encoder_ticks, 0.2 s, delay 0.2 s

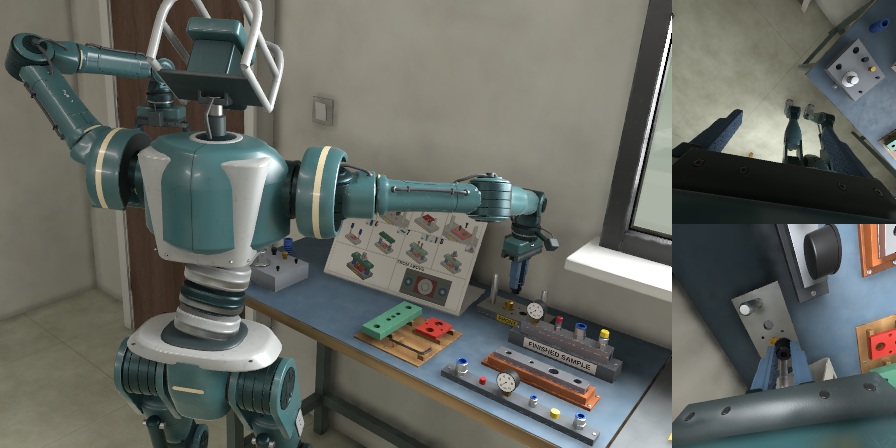R joints 97 81 -116 63 -80 74 -73, 377 -648 913, -1 1 -100, -80 60 1, 19. L joints -16 133 31 116 131 -80 40, 365 268 1161, 0 0 -100, 0 -100 0, 110. Torso joints 428. Base. Camera -1137 -439 1597, 92 16 -36, 18 -98 5
3154,2975,727,2769,1137,2893,1216,19,1865,3562,2400,3366,3536,1139,2504,110,428,0,0,2048

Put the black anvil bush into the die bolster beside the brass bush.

3049,2868,667,2576,1294,2804,1109,0,1866,3561,2400,3364,3538,1137,2503,110,426,0,0,2048
